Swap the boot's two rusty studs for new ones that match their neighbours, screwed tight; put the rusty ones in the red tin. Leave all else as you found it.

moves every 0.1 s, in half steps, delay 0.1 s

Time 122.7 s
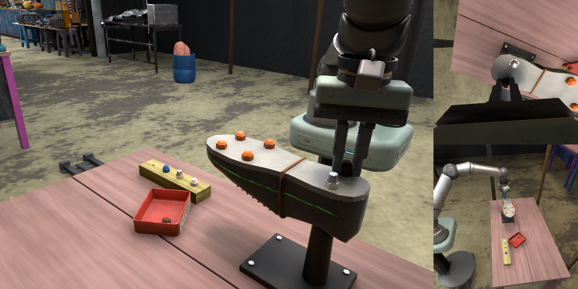C524 R548561360500600500403500526015e590485438

R500500500500452500500
R500500500500412500500
R500500500500394500500
R500500500500392500500
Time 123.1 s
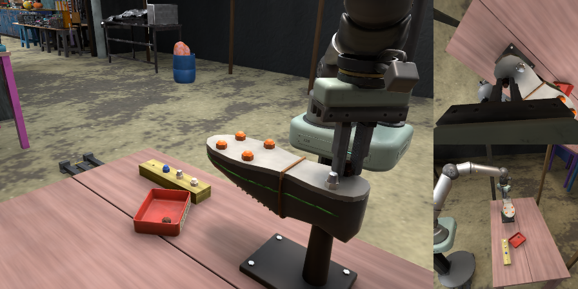C524 R548561360500600500404500471015e587484440

R498500501500390500500
R498500501500390500500
R498500501500390500500
R498500501500390500500
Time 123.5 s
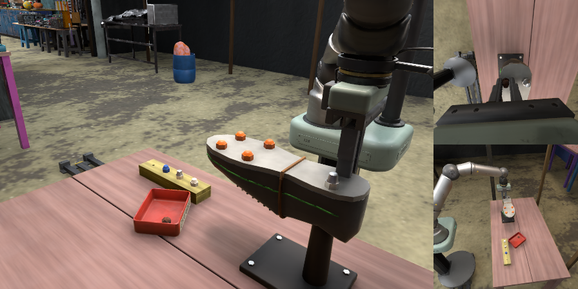C524 R548561360500600500458500409015e582483442

R498500501500390500500
R498500501500390500500
R497500499498390501500e485498506
R497500499498392501500
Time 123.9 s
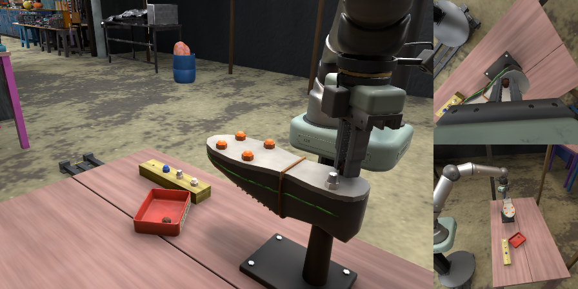C524 R548561360501600500548499412015e577482443

R497500499499392503500
R499500498498390501500
R499500498500390500500
R499500498500390500500
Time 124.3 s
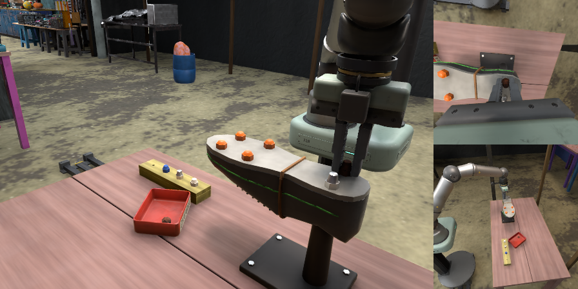C524 R548561360500600500597500477015e573482445

R499500498498390501500
R499500498498390501500
R499500498498390501500
R499500498500390500500
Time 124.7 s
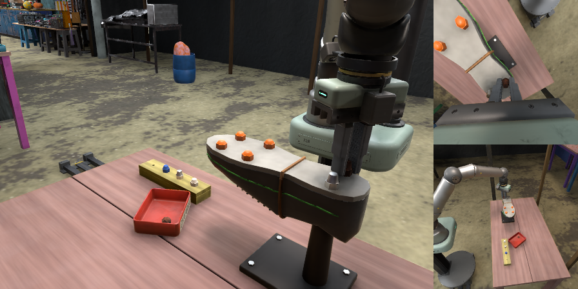C524 R548561360500600500587500548015e568482446

R501500497500392500500
R501500497497392499500
R502500499497390499500
R502500499500390500500
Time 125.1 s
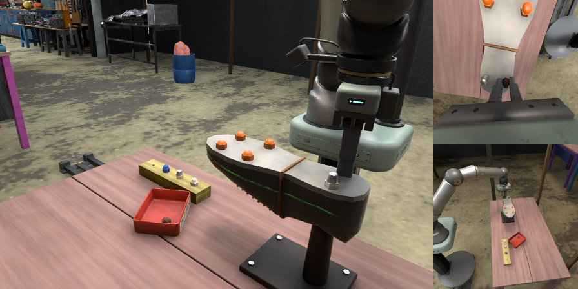C524 R547561360500600500523500597015e562483448

R502500499500390500500
R502500499500390500500
R502500499500390500500
R500500500500390500500
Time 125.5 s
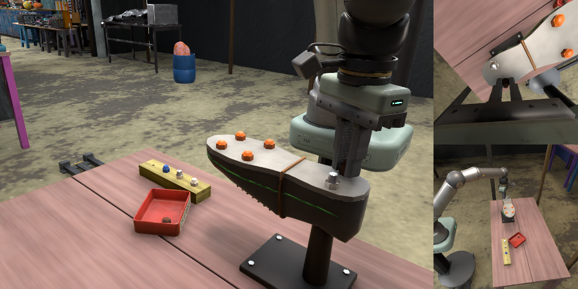C524 R547561360500600500443500582015e557485448

R500500500500390500500
R500500500500398500500
R500500500500436500500
hold
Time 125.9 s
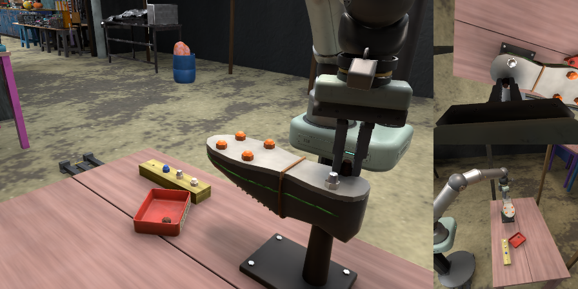C524 R548561360500600500403500526015e553487449

hold
hold
R500500500500500500512
hold
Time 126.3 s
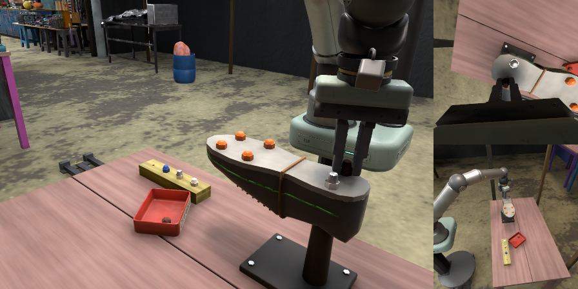C524 R548561360500600500403500526027e552487449

hold
hold
R500500500500526500500
R500500500500570500500
R500500500500600500500
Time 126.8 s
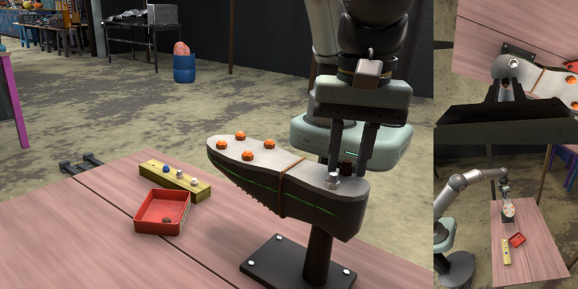C524 R547561360500600500409500540027e554486449

R500500500500608500500
R501500502500608500500
R501500502500610500500
R500500500500610500500
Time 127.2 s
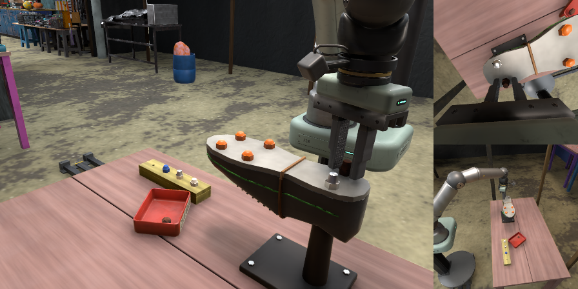C524 R548561360500600500467500594027e560484448

R500500500499610498500
R500500500499610498500
R500500500502610499500
R502500499502608499500
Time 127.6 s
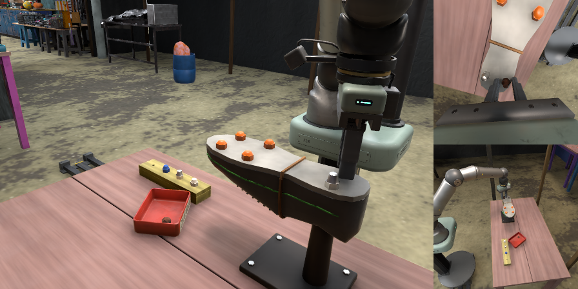C524 R547561360500600500557500582027e565483447

R500500500500608500500
R500500500500610500500
R500500500500610500500
R500500500500610500500
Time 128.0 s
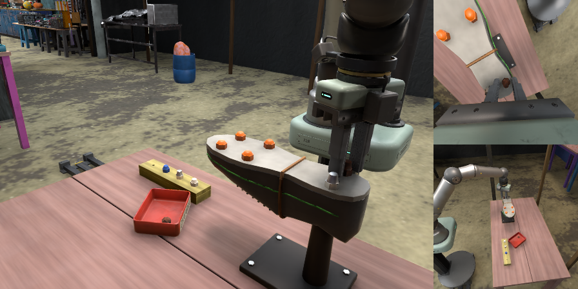C524 R548561360500600500597500522027e570482446

R500500500500608500500
R500500500500608500500
R500500500500610500500
R500500500499610498500
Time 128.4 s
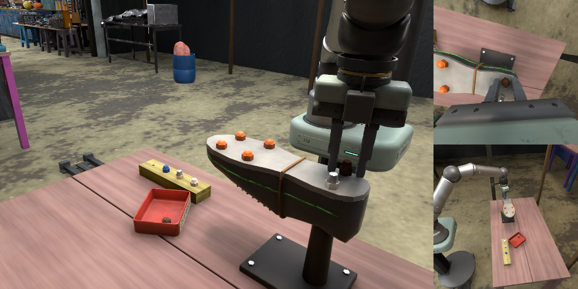C524 R548561360500600499576500435027e575482444

R500502500499610498500
R500500500502610499500
R500500500502608499500
R500500500500608500500
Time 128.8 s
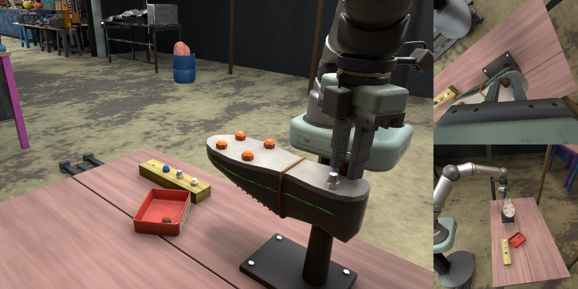C524 R548561360500600500512500401027e579483442

R500500500500610500500
R500500500500610500500
R500500500500610500500
R500500500500610500500
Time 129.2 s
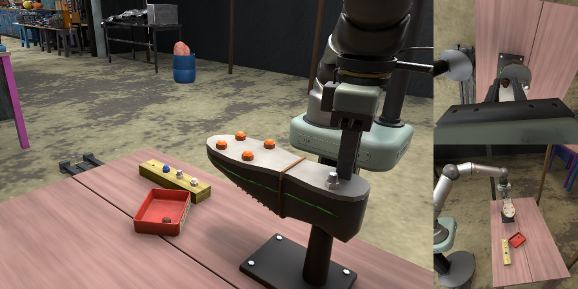C524 R548561360500600500435500424027e584483441

R500502500500610500500
R500500500500608500500
R500498500500608500500
R500500500500584500500
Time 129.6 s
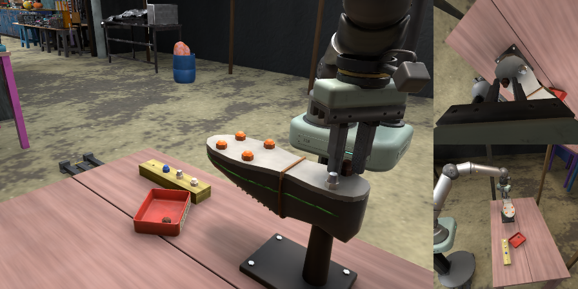C524 R548561360500600500400500498027e589485439

R502500499500540500500e515506494
R500500500500510500500
hold
hold
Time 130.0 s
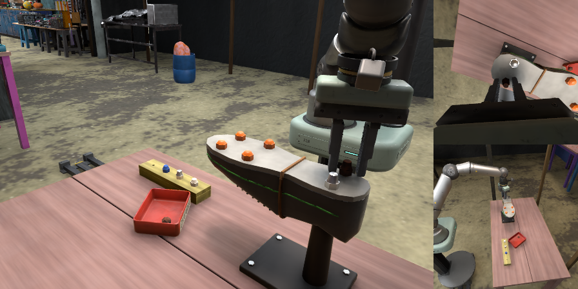C524 R548561360500600500403500526027e591486438

hold
R500500500500500500473
hold
hold
hold
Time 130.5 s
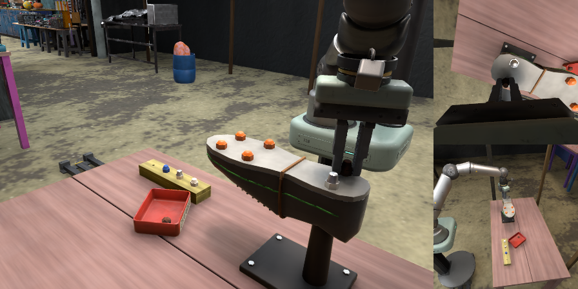C524 R548561360500600500403500526015e591486438

R500500500500492500500
R500500500500454500500
R500500500500412500500
R500500500500394500500
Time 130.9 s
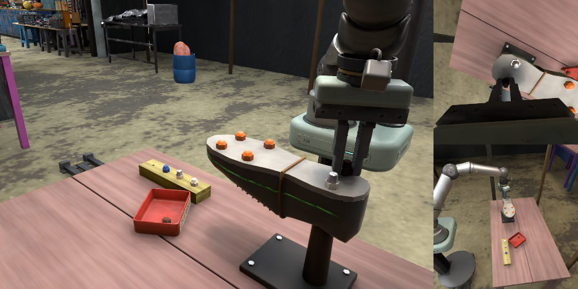C524 R548561360500600500400500491015e589485439

R500500500500390500500
R500500500500390500500
R500500500500390500500
R500500500500390500500
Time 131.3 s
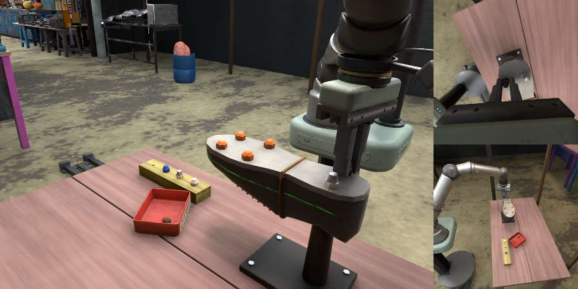C524 R548561360500600500440500420015e583483441

R500500500498390501500
R500500500498392501500
R500500500500392500500
R499500498500390500500
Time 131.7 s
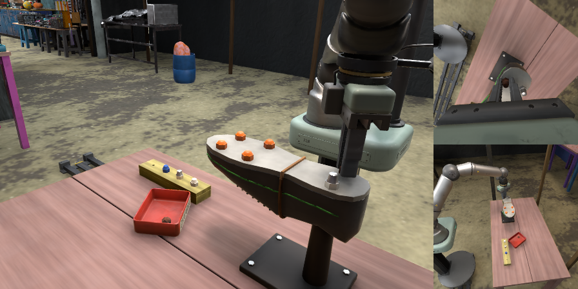C524 R548561360500600500508500400015e578482443

R499500498498390501500
R499500498498390501500
R499500498500390500500
R499500498500390500500
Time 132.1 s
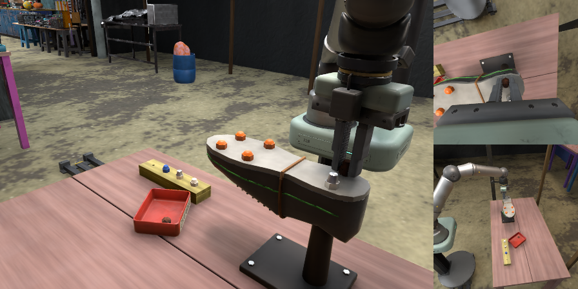C524 R548561360500600500580500440015e573482444

R499500498498392501500
R499500498497392499500
R499500498499390498500
R499500498500390500500
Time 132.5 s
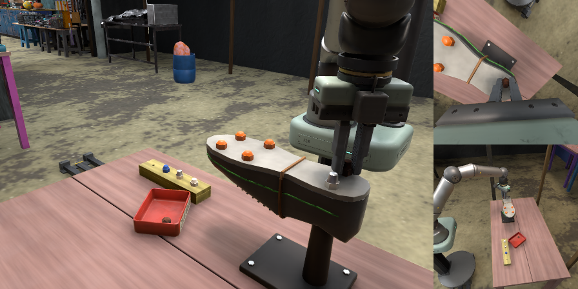C524 R548561360500600500596500529015e568482446

R499500498498390501500
R499500498497390499500
R500500500500392500500
R500500500500392500500
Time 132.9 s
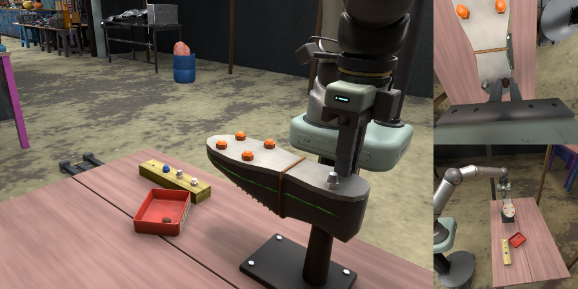C524 R548561360500600500552500585015e563483447

R500500500500390500500
R500500500500390500500
R500500500500390500500
R500500500500390500500
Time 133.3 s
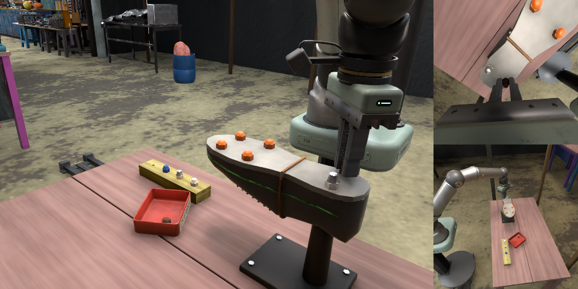C524 R548561360500600500461500592015e558484448

R500500500500392500500
R500500500500392500500
R500500500500398500500
R500500500500436500500
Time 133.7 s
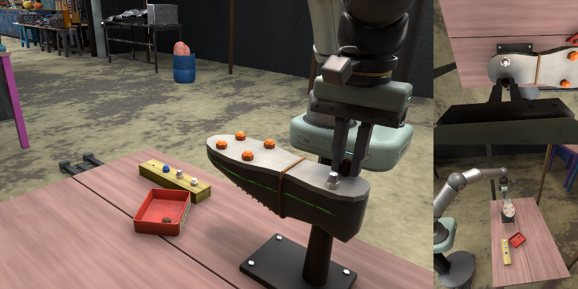C524 R548561360500600500410500544015e553487449

R500500500500478500500
hold
hold
R500500500500500500512
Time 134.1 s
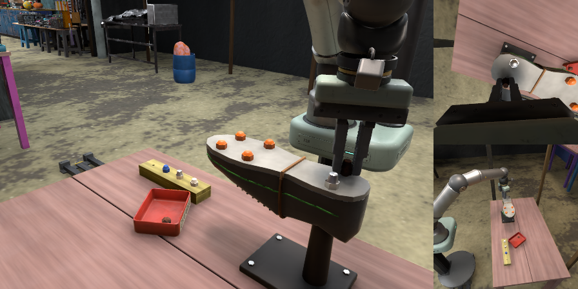C524 R548561360500600500403500526015e552487449

hold
hold
hold
R500500500500508500500
R500500500500546500500
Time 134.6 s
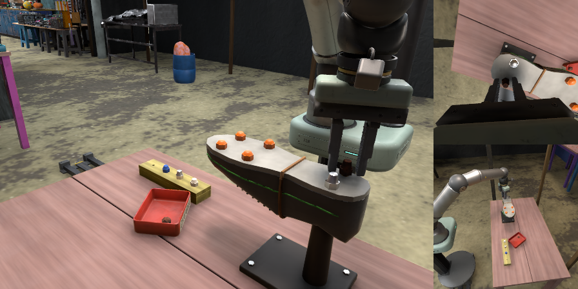C524 R548561360500600500404500527027e552487449

R500500500500584500500
R500500500500602500500
R500500500500604500500
R500500500500604500500
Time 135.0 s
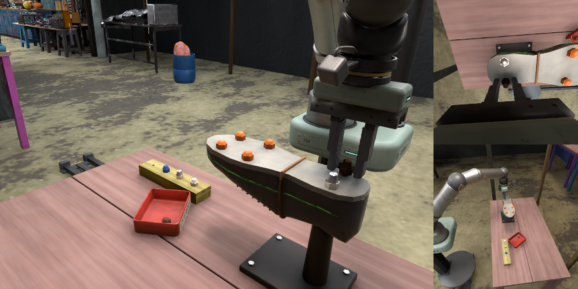C524 R547561360500600499438501579027e557485449

R500500500500606500500
R500500500500606500500
R500500500500604500500
R500500500502606499500
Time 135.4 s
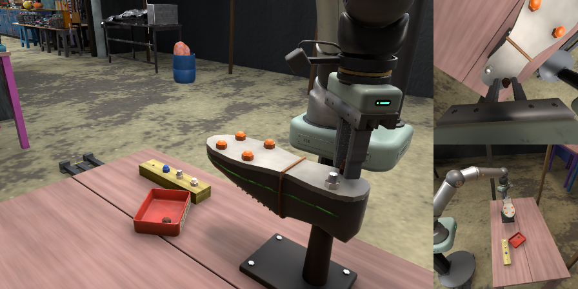C524 R547561360500600499523501597027e562483448

R500500500502606499500
R500500500500604500500
R500500500500604500500
R500500500500606500500
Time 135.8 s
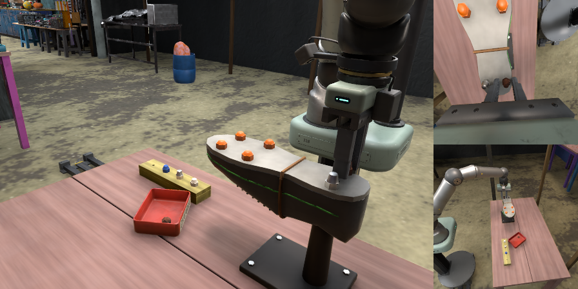C524 R548561360500600500586500551027e567482446

R500500500500606500500
R500498500500606500500
R500500500500606500500
R502500499500604500500
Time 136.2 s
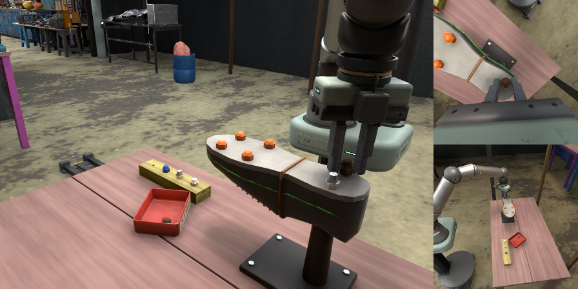C524 R547561360500600500598500482027e572482445

R500500500500604500500
R500500500500606500500
R500502500499606498500
R500500500499604498500
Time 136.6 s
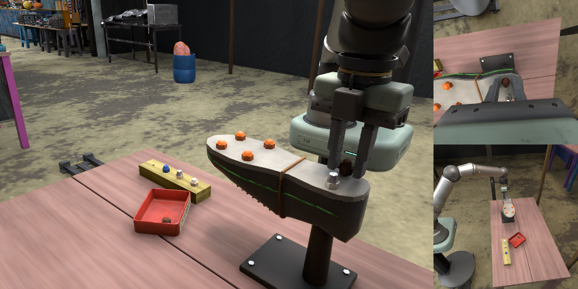C524 R548561360500600500547500411027e576482444

R500500500500604500500e528502490
R500500500500606500500
R500500500500606500500
R498500501500604500500
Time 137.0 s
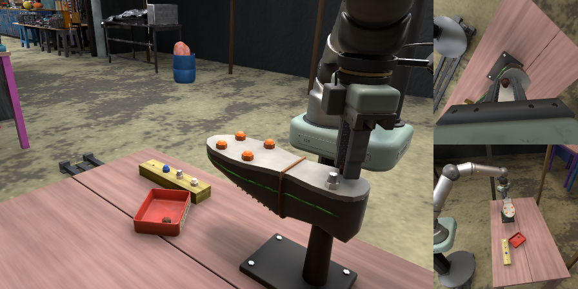C524 R548561360500600499478499402027e582483442

R500500500500598500500
R500500500500562500500
hold
hold
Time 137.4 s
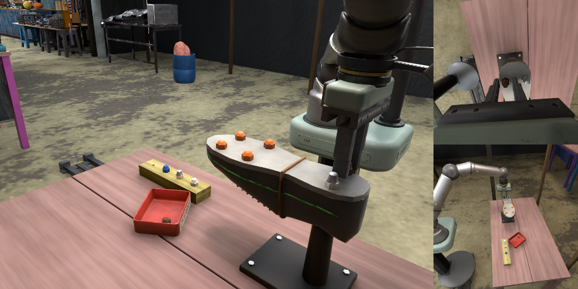C524 R547561360500600499429500430027e585483441

hold
R501500502500500500473
hold
hold
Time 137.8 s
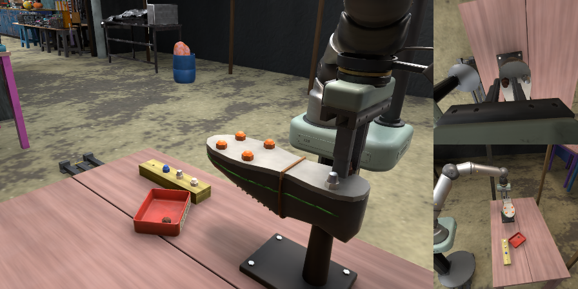C524 R548561360500600499429499430015e585483441

hold
R500500500500476500500
R500500500500432500500
R500498500500404500500
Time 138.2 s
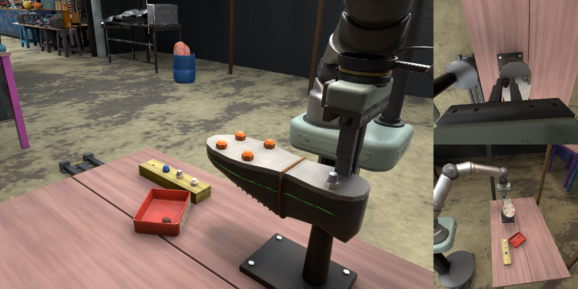C524 R548561360500600499456499410015e583483441

R500498500500394500500
R500498500500394500500
R500498500500394500500
R500498500500394500500
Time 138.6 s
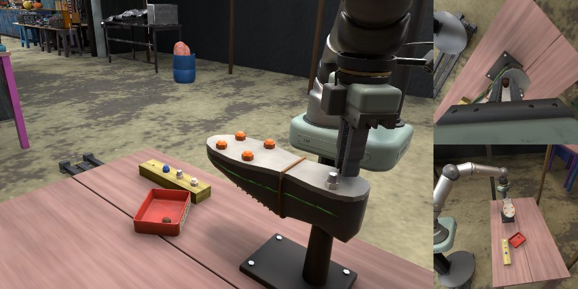C524 R548561360500600499535499406015e578482443

R500498500500394500500
R500498500501394502500
R500498500501394502500
R500498500500394500500
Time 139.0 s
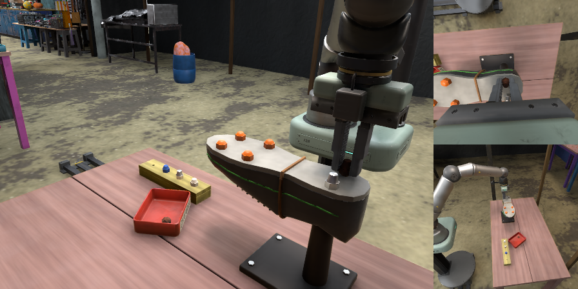C524 R548561360500600500592500460015e573482445

R500498500500394500500
R500498500498394501500
R500498500498394501500
R500498500500394500500
